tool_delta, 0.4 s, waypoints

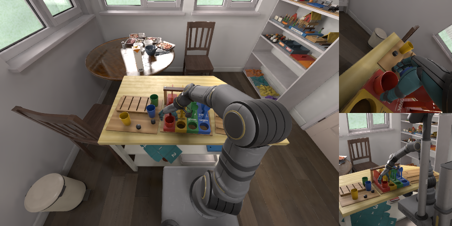R -2 546 391, 3 100 -1, -100 3 9, 68, tips 12 -1 104, 18 79 105, 4 79 105. Base. Head 0 52. Camera 644, 0 78 62, 100 0 0

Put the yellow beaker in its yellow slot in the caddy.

R496524478516512524501i500500500m500500500
